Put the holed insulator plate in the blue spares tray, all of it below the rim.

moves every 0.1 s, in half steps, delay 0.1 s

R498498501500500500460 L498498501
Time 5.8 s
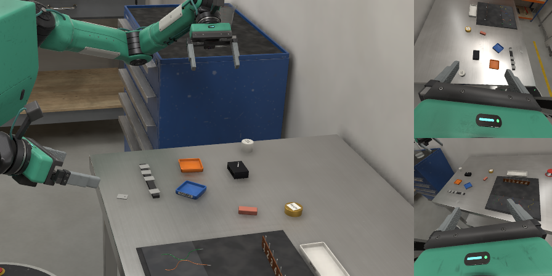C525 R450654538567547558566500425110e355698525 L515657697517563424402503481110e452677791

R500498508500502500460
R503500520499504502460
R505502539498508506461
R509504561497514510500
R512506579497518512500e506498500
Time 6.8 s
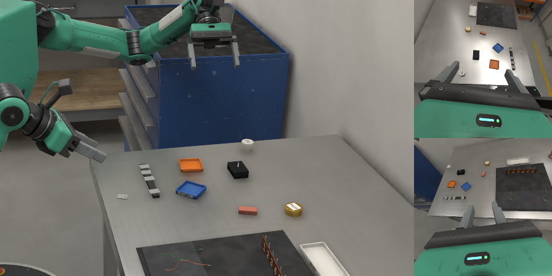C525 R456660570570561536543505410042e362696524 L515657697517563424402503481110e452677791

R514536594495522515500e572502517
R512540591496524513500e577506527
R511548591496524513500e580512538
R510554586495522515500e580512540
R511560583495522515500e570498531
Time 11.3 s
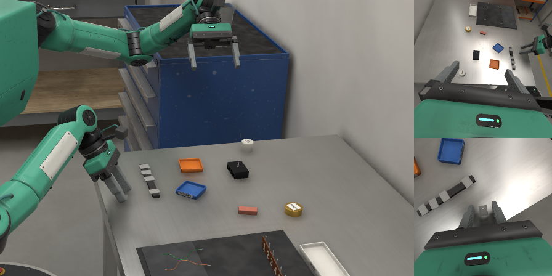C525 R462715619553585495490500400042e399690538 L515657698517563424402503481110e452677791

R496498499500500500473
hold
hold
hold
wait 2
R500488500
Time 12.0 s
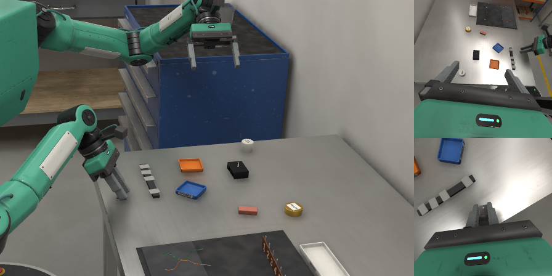C525 R462715619553585495490500400020e399690538 L515657698517563424402503481110e452677791

R506476502
R524462505500496500500
R545454511501490498500
R570454517501486498500
R587460522501484496500
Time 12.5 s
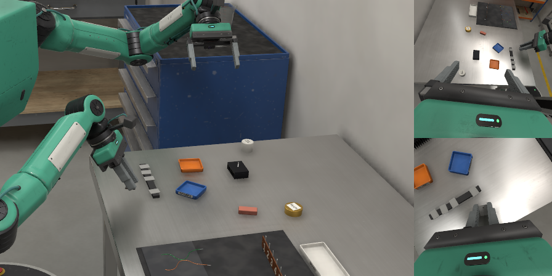C525 R469707620554584497495500400020e404687539 L515657698517563424402503481110e452677791

R595474524501482496500
R597486525501480496500
R596498522501482496500
R587510522501484496500
R568522516501486496500
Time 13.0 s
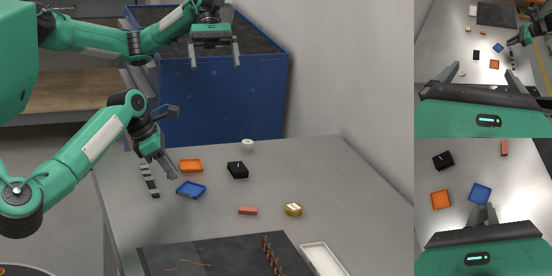C525 R494703627555584506510500401020e415682547 L515657698517563424402503481110e452677791

R547530510501490496500
R524530505501494496500
R508522500
R500510500
hold
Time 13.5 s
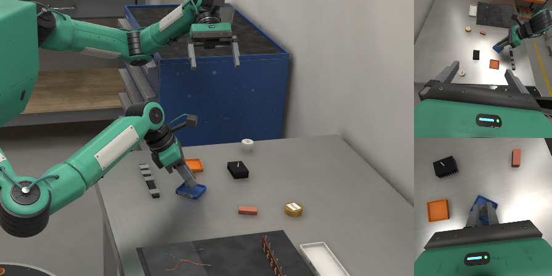C525 R503709629556582510517500401020e417684551 L515657698517563424402503481110e452677791

R498500499
hold
hold
R498502499
R499506502
R499512502
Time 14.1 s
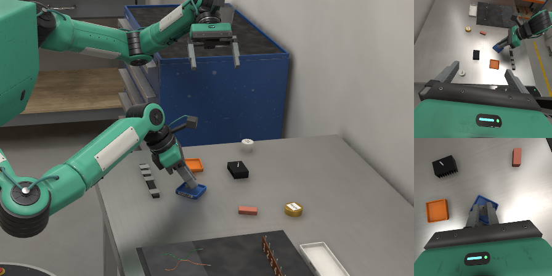C525 R503710629556582510517500401020e417684551 L515657698517563424402503481110e452677791

R499514502
R498512499
R498508499
hold
hold
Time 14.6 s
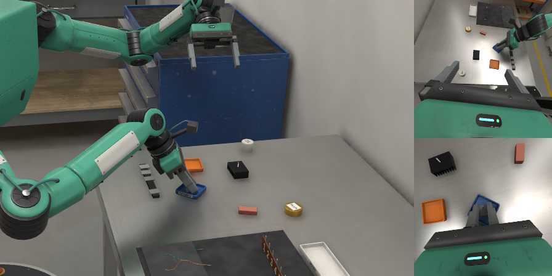C525 R504713630556582510517500401020e417686552 L515657698517563424402503481110e452677791

hold
R496498499500500500510
R496498499500500500503
R498492499
R498480499
R496460499
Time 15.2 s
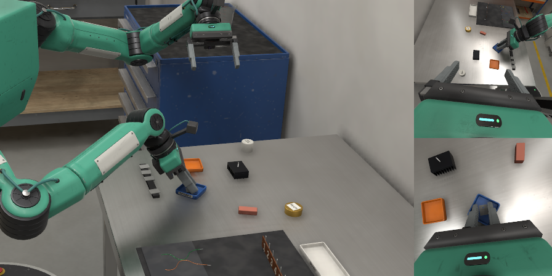C525 R503713630556582510517500401023e417685552 L515657698517563424402503481110e452677791

R492438498
R480422496
R461416492
R448426491
R447444488e494472477
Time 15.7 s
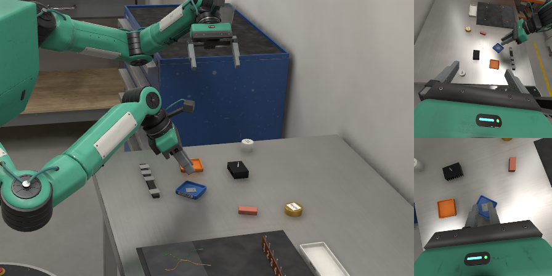C525 R500698629556582510517500401023e419679550 L516657698517563424402503481110e452677791

R457464491
R469476493
R480486496
R490494497
hold
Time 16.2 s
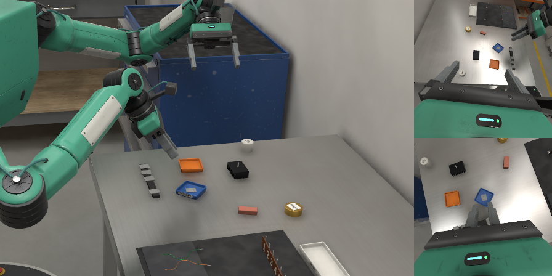C525 R490689627556582510517500401023e417674545 L515657698517563424402503481110e452677791

hold
hold
hold
hold
hold
